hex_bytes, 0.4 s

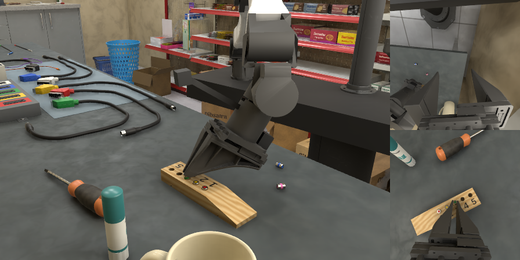R -9 279 510, -50 85 -16, -16 8 98, 8. L 343 146 483, -8 100 -2, 75 4 -66, 75. Camera 317, 0 38 92, 100 0 0

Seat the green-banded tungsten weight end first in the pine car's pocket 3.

7DA7F78077A79507A9F02800800800800800800000
